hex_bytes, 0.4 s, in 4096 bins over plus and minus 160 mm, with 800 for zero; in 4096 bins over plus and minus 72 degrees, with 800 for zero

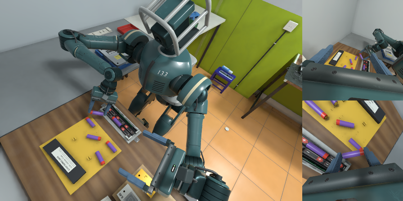R -159 643 398, -33 86 -39, -90 -41 -14, 64. L 24 410 136, -87 16 47, 47 -2 88, 110. Base. Camera 715, 13 78 61, 99 -16 0

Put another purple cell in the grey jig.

7606B774E7E07DAC9884B800800800800800800000800800800
